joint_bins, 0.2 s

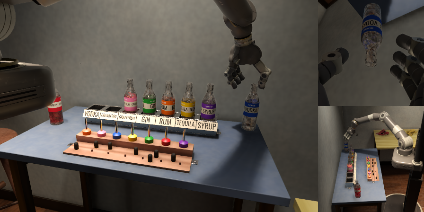R joints 50 64 43 62 -61 46 -89, 804 -384 222, 46 -15 -88, 31 95 0, 76, tips 0 -50 175, 30 49 178, 0 49 178, -30 49 178. Torso joints 875. Camera -139 -516 406, 82 48 -31, 51 -86 1

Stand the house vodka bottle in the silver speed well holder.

120 144 125 109 128 128 122 127 128 128 128 128 128 128 128 128 128 128 128 128 128
